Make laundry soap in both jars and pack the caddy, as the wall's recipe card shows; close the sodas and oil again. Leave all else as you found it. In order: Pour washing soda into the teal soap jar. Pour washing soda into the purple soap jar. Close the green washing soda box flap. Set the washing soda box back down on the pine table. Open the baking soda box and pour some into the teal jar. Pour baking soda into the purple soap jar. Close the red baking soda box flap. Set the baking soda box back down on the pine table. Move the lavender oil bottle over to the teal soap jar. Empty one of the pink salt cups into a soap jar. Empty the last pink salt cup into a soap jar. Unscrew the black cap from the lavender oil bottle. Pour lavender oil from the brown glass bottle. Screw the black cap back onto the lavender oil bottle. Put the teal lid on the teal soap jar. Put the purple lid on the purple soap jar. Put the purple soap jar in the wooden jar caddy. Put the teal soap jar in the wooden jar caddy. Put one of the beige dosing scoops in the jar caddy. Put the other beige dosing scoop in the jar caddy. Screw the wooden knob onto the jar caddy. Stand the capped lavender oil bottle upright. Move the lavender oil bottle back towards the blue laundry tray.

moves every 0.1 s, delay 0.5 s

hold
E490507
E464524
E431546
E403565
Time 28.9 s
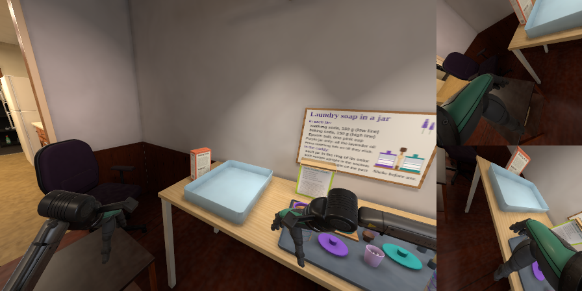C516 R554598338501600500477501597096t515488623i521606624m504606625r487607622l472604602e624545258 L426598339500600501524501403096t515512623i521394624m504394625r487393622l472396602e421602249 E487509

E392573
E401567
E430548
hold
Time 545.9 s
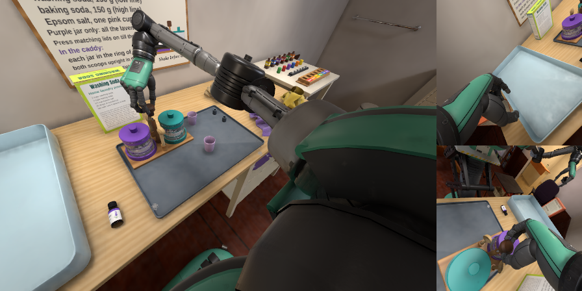C547 R449576359500600500473500404027t514525624i523567626m506567625r490543556l478542551e513536331 L369547230501600500545500411029t515483624i515422625m506456574r490460566l478461559e404546144 E458542

hold
Re500491501
hold
hold
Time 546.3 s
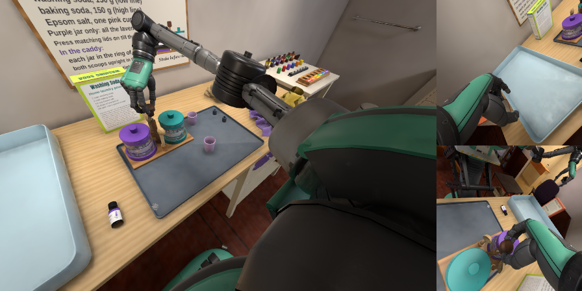C547 R449576359500600500473500404027t514525624i523567626m506567625r490543556l478542551e514534331 L369548230501600500545500411029t515483624i515422625m506456574r490460566l478461559e404547144 E458542

R500500500
hold
hold
R500504501
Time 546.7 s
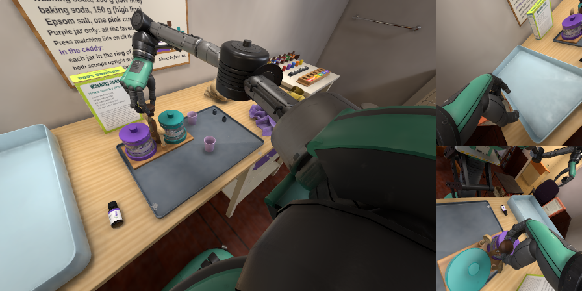C547 R449576360500600500473500404027t514525624i523567626m506567625r490543556l478542551e514530331 L369547230501600500545500411029t515483624i515422625m506456574r490460566l478461559e404546144 E458542

R500508502
R500509502
R500508501
R500506501
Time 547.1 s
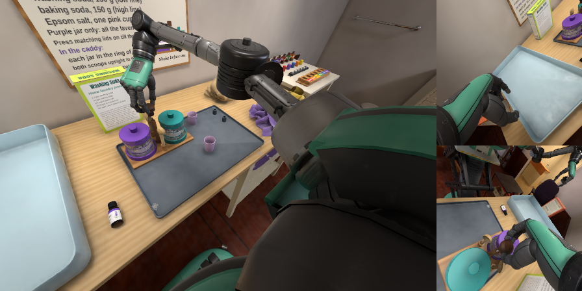C547 R449576360500600500473500404027t514525624i523567626m506567625r490543556l478542551e514530331 L369547230501600500545500411029t515483624i515422625m506456574r490460566l478461559e404546144 E458542

R501504500
hold
hold
hold
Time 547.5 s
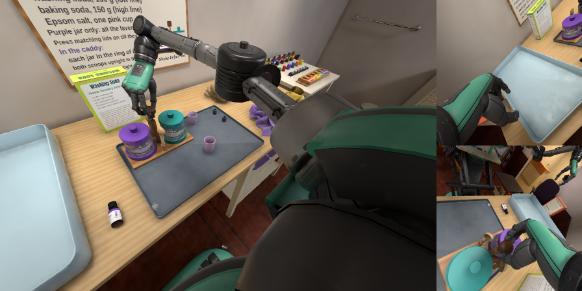C547 R449579360500600500473500404027t514525624i523567626m506567625r490543556l478542551e513532331 L369547230501600500545500411029t515483624i515422625m506456574r490460566l478461559e404546144 E458542

R500500500
hold
R500500501500503501500
R500501501500521500500t502519495i499489497m501493498
